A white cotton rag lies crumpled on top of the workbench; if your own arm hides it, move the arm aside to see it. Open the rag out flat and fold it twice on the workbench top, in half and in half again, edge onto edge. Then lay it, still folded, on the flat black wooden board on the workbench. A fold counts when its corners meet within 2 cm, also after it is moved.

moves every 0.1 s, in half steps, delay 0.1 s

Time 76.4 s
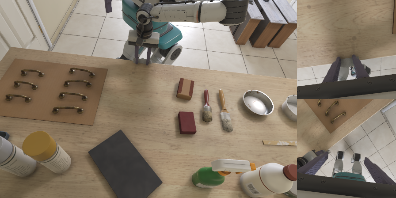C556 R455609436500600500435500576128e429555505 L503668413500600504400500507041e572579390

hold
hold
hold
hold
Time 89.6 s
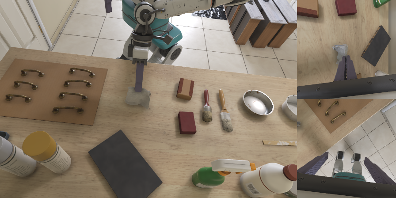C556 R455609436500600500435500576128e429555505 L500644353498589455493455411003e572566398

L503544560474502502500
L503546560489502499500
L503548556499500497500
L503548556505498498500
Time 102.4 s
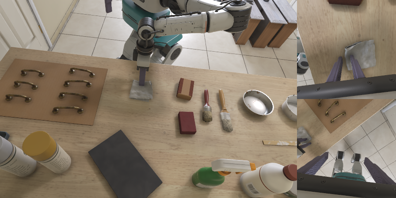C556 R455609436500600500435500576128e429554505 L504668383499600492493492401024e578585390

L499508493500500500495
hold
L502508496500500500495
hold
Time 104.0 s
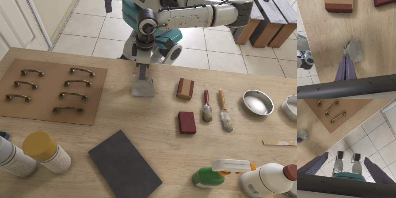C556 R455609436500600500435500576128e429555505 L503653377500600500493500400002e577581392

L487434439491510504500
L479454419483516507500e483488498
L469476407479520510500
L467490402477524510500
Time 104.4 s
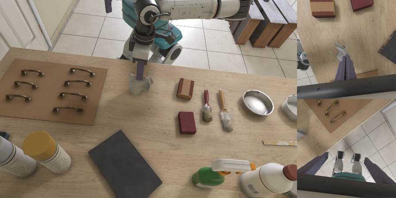C556 R455609436500600500435500576128e429555505 L499639362495600492484492402002e574576392

L467496399474524511500
L466496401475524514500
L466496401475524514500
L467496399474524511500
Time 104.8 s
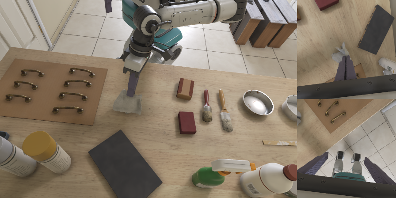C556 R455609436500600500435500576128e429555505 L492638341483596477468473409002e570577390

L467496399474524511500
L465496398475524514500
L465494398475524514500
L466494401474524511500
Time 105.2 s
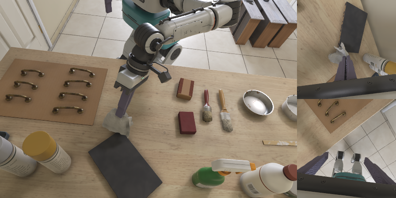C556 R455609436500600500435500576128e429555505 L484637319470589465456454423002e566579388

L466494401473524513500
L466496401475524514500
L467496399475524514500
L467496406476522512500
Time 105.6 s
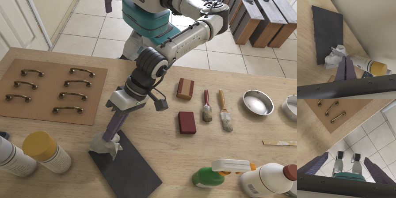C556 R455609436500600500435500576128e429555505 L476636297455578457448438441002e558584383

L473496425481518510500
L482498448487512507500
L491498473491504504500
hold
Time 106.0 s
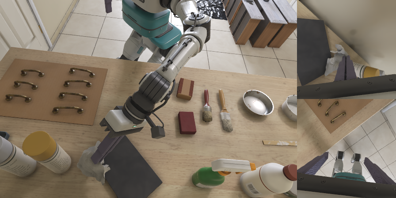C556 R455609436500600500435500576128e429555505 L471635283445570455446428455002e545592380

hold
hold
hold
hold
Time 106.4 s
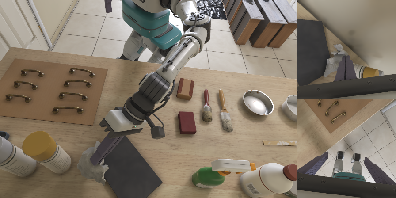C556 R455609436500600500435500576128e429555505 L471635283445569453447427456002e545592380

hold
hold
hold
hold
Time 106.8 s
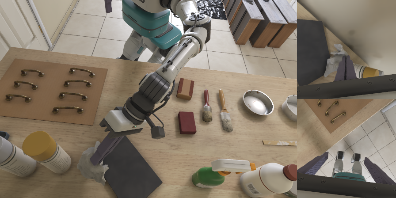C556 R455609436500600500435500576128e429555505 L471635283445569453447427456002e545592380

hold
L509482518502504492500e500476504
L519462537507508483500e503460511
L526442554508512475500
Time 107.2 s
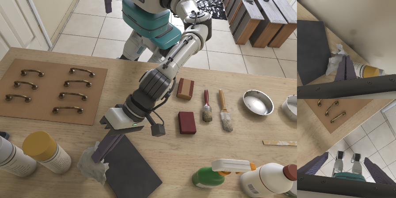C556 R455609436500600500435500576128e429555505 L473633285447572455443430456002e546590380

L530436568508514471500
L533442580511516470500
L533452589510516472500
L529468596509516478500
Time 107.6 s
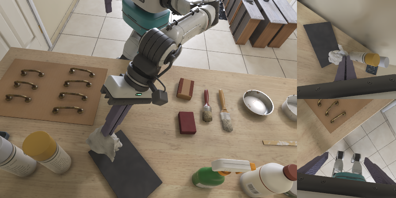C556 R455609436500600500435500576128e429555505 L479619301459584466426447459002e548579384

L527482600509516482500
L525490603508518484500
L524494605508518484500
L524494605508518484500
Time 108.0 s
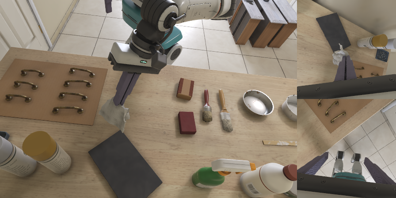C556 R455609436500600500435500576128e429555505 L485615323467591474415459467002e560574389

L524494605508518484500
L524494605508518484500
L522494606510518485500
L522494606510518485500
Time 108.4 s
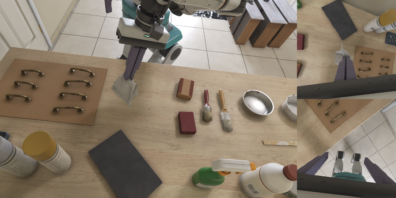C556 R455609436500600500435500576128e429555505 L491614345475595482407471477002e569573392

L523494604508518484500
L522494606508518484500
L523492607510518485500
L523492607510518485500
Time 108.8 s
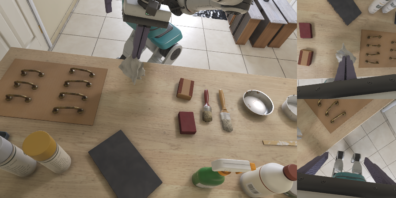C556 R455609436500600500435500576128e429555505 L496612368484598490402483489002e574572395

L523494604510518485500
L523494604508518484500
L522492601508518484500
L518494583509514487500
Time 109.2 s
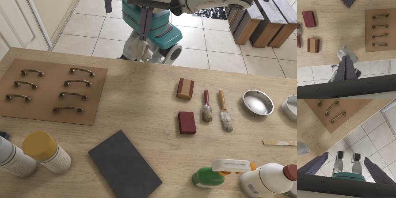C556 R455609436500600500435500576128e429555505 L502611391494600496400494501002e576569398

L512496560507510490500
L508498533
L502500513
hold
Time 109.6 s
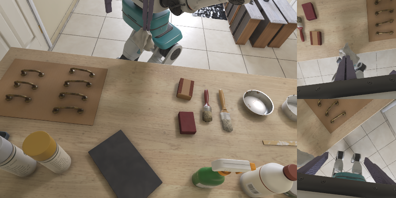C556 R455609436500600500435500576128e429555505 L505610401500600499400500507002e576566401

hold
hold
hold
hold
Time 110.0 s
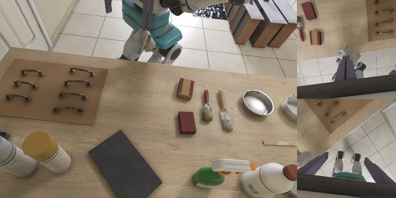C556 R455609436500600500435500576128e429555505 L505610401500600500400500507002e576566400

hold
hold
hold
hold
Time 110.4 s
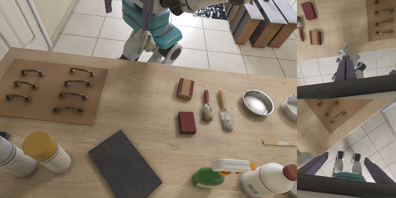C556 R455609436500600500435500576128e429555505 L505610401500600500400500507002e576566400

hold
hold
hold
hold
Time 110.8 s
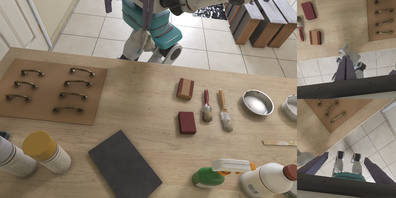C556 R455609436500600500435500576128e429555505 L505610401500600500400500507002e576566400

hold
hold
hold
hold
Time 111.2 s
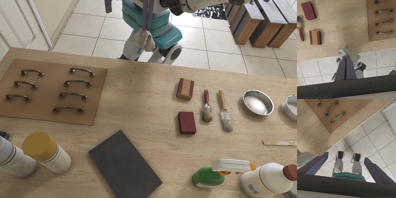C556 R455609436500600500435500576128e429555505 L505610401500600500400500507002e576566400

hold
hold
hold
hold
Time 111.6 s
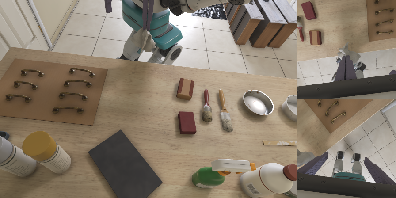C556 R455609436500600500435500576128e429555505 L505610401500600500400500507002e576566400

L499502493500484500500
L498504486500464500500
L498506478500446500500
L498508474500436500500
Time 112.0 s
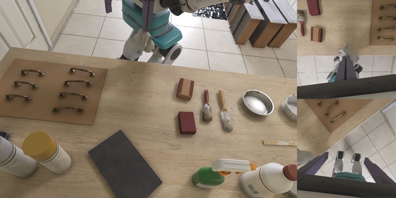C556 R455609436500600500435500576128e429555505 L504610399500600500401500489002e576565401

L499508472500432500500
L500508470500430500500
L499508472498428499500
L499508472498428499500
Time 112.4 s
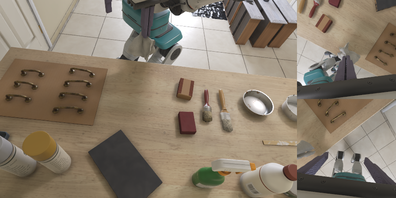C556 R455609436500600500435500576128e429555505 L504612393500600501420500440002e576564402

L499508472499430502500
L499510472499430502500
L499510472500430500500
L497508471500430500500
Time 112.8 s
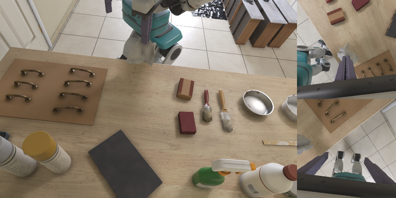C556 R455609436500600500435500576128e429555505 L504614387500600500463500407002e576561404

L497508471498430499500
L499508472498430499500
L499508472500428500500
L499508472499428502500
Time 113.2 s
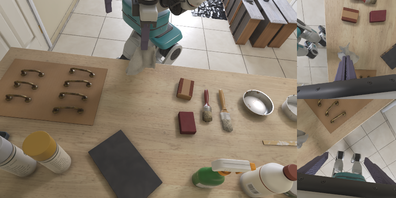C556 R455609436500600500435500576128e429555505 L503616381500600500516500401002e573558406

L499510472499430502500e493502492
L499508472500430500500e492504489
L500510470500430500500e489504490
L498508474500430500500e491504491
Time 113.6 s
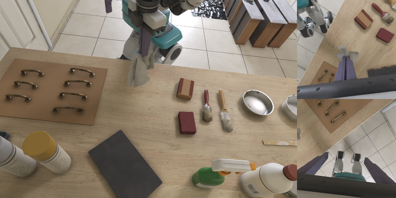C556 R455609436500600500435500576128e429554505 L503618374500600500565500424002e571557406

L497510476499430502500e491500495
L498512478497430501500e493504492
L499512484498430499500e495504493
L500516491500436500500e499506493
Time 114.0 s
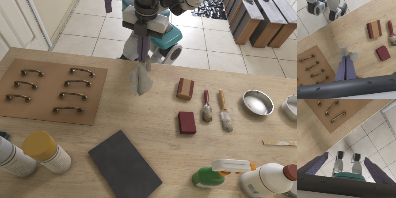C556 R455609436500600500435500576128e429555505 L502621369500600500595500468002e569558404

L502534505500460500500e511520488
L501554521499486502500
L501562532
L504560540500500500500
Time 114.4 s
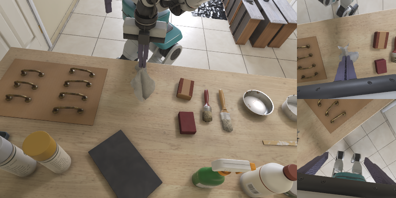C556 R455609436500600500435500576128e429555505 L502630371500600499600500492002e571561402

L502560544
L501560541
L501558532
L502554526
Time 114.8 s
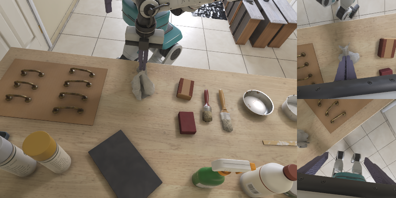C556 R455609436500600500435500576128e429555505 L503643381500600499600500492002e574564401

L502552522
L502552519
L500554518
L501554516
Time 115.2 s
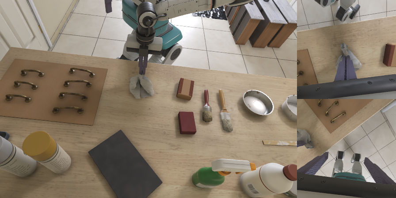C556 R455609436500600500435500576128e429555505 L503655385500600499600500492002e575567399

L501548516
L500542513502500501524
L501524507
hold
